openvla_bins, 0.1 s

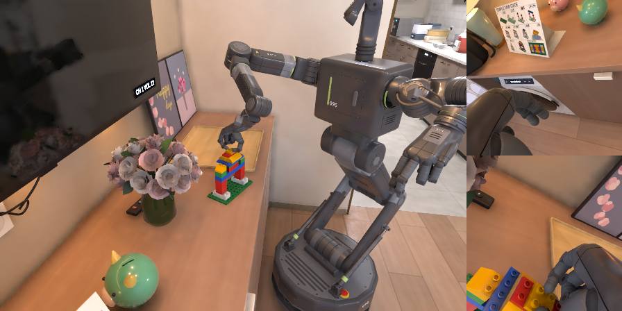R -10 -15 1125, 0 89 45, -84 -25 48, 9, tips 18 30 106, 18 63 107, 6 45 63, -10 43 56, -22 41 51. L 393 63 654, 0 88 47, 84 -25 47, 77, tips 15 0 124, 24 -93 126, 6 -93 125, -10 -40 66, -21 -39 60. Base. Camera 692, 0 -88 -47

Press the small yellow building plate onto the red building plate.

128 126 127 128 128 128 33 128 128 128 128 128 128 128 128 128 128 128 128 128 128 128 128 128 128 128 128 128 205 128 128 128 128 128 128 128 128 128 128 128 128 128 128 128 128 128 128
